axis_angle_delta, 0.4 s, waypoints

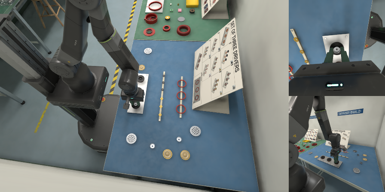R 377 -81 41, 0 0 -100, -100 1 0, 23. Base. Camera 551 -449 840, -14 46 -88, 99 13 -9

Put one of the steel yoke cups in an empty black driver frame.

position: 0.0 0.0 -0.3; gripper: 3.8
base: 0.0 0.0 0.0
